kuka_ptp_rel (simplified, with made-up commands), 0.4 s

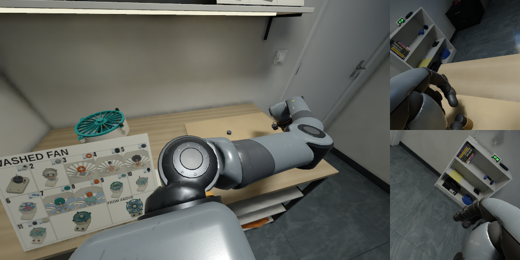R joints -66 102 85 143 85 -67 57, 435 -267 267, 0 0 -100, 100 1 0, 96, tips 17 -13 122, 29 106 123, 6 107 125, -18 107 121. L joints 85 14 111 52 -49 -88 -97, 648 412 43, 2 -3 -100, -71 70 -4, 11, tips 18 -27 108, 26 -65 109, 6 -44 75, -13 -40 67. Torso joints 582. Base. Head 76 40. Camera 71 83 547, 19 75 -64, 97 -24 0

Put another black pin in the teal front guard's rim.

R: PTP_REL {A1 -0.01, A2 -0.07, A3 -0.01, A4 0.01, A5 0.01, A6 0.03, A7 -0.05}
L: PTP_REL {A1 -1.38, A2 -0.33, A3 0.18, A4 -0.43, A5 1.11, A6 1.33, A7 -0.97}
L: GRIP(10.8)
